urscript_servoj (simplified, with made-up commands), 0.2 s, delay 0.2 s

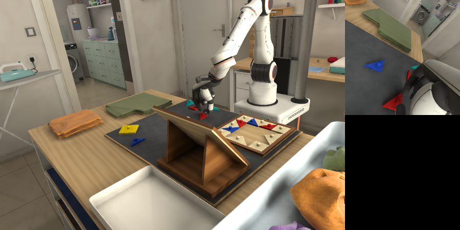R joints -13 9 114 -61 91 100, 504 -24 35, 0 1 -100, -17 -99 -1, 11, tips 24 43 154, 25 90 157, 9 62 105, -14 57 94, -31 56 84. Torso joints 372. Base. Camera 1251 775 510, -53 -75 -40, -79 61 -10
servoj([-0.2350, 0.1500, 1.9890, -1.0629, 1.5915, 1.7414])
rq_move(234)
set_thumb([0.024, 0.043, 0.154])
set_index([0.025, 0.090, 0.157])
set_middle([0.009, 0.062, 0.105])
set_ring([-0.014, 0.057, 0.094])
set_little([-0.031, 0.056, 0.084])
set_torso([0.372])
set_base([0.000, 0.000, 0.0000])

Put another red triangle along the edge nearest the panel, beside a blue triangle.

servoj([-0.2402, 0.1549, 1.9935, -1.0710, 1.5876, 1.7570])
rq_move(236)
set_thumb([0.024, 0.045, 0.154])
set_index([0.025, 0.088, 0.157])
set_middle([0.009, 0.062, 0.106])
set_ring([-0.015, 0.057, 0.094])
set_little([-0.030, 0.056, 0.084])
set_base([0.000, 0.000, -0.0001])
